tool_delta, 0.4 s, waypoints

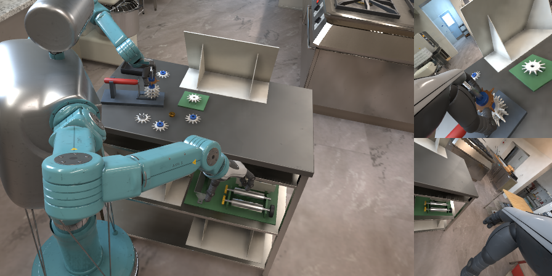R 117 707 601, 0 100 0, 88 0 47, 96, tips 15 -12 123, 21 106 124, 4 106 125. L -169 806 1266, 17 98 -4, -22 0 -98, 23, tips 16 -21 106, 16 -74 108, 6 -44 67. Base. Camera 904, 6 66 75, 100 -9 0

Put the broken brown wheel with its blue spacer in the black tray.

R500500499 L511500441500499500485t500497500i500503499m500500499 B500500500
